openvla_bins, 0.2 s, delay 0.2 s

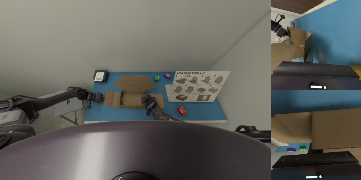R 102 67 793, -1 -17 99, -100 -1 -1, 3. L -227 94 786, 82 28 50, -57 39 72, 16. Base. Camera 799, 0 -48 -88

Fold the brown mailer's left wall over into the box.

128 133 137 128 127 128 0 140 127 127 128 128 128 86 128 128 128
